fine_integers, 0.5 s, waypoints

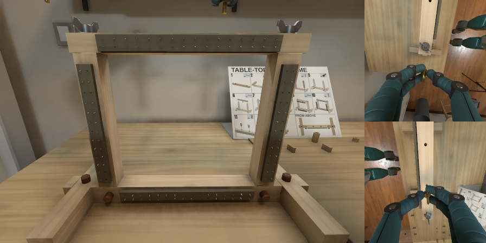R 468 -60 361, 4 0 -100, 100 3 4, 2, tips 0 -10 146, 12 9 147, -12 11 147. L 466 191 375, 2 0 -100, -100 -6 -2, 2, tips 0 11 145, 12 -8 146, -12 -9 146. Base. Head 0 18. Camera 201 1 259, 95 0 -32, 0 -100 0
46751,-5976,36139,21726,22279,466,239,0,-974,14562,1152,867,14673,-1151,1082,14680,46638,19058,37507,-22799,21452,-193,240,0,1128,14487,1152,-755,14609,-1152,-889,14631,0,0,0,3,3220

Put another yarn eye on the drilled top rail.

46872,-5868,34409,21703,22264,503,0,0,-268,14238,1152,555,14544,-1152,462,14464,46599,18959,37563,-22800,21451,-193,0,0,394,14204,1151,-275,14427,-1151,-180,14349,-6,-25,-1,11,3222
